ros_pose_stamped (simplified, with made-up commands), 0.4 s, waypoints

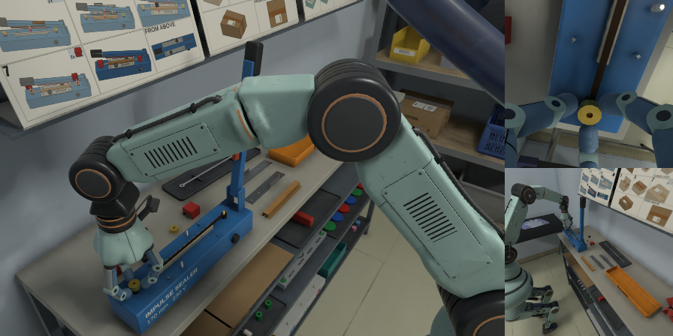R 478 251 929, 0 0 -100, -96 28 0, 23, tips 0 -20 146, 16 10 147, -18 10 147. Base. Camera 51 494 1489, 47 -68 -57, -82 -58 1
pose: {position: {x: 0.4778, y: 0.2506, z: 0.9288}, orientation: {x: 0.601, y: -0.799, z: 0.002, w: 0.001}}
gripper: {position: 0.0234}
thumb: {thumb_x: 0.0000, thumb_y: -0.0197, thumb_z: 0.1461}
index: {index_x: 0.0163, index_y: 0.0097, index_z: 0.1470}
middle: {middle_x: -0.0178, middle_y: 0.0099, middle_z: 0.1468}
base: {forward: 0.0000, left: 0.0000, turn_left: 0.000}

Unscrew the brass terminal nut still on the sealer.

pose: {position: {x: 0.4778, y: 0.2506, z: 0.9329}, orientation: {x: 0.338, y: -0.941, z: 0.002, w: 0.002}}
gripper: {position: 0.0254}
thumb: {thumb_x: 0.0000, thumb_y: -0.0207, thumb_z: 0.1471}
index: {index_x: 0.0177, index_y: 0.0111, index_z: 0.1470}
middle: {middle_x: -0.0181, middle_y: 0.0099, middle_z: 0.1468}
base: {forward: -0.0001, left: 0.0000, turn_left: 0.000}
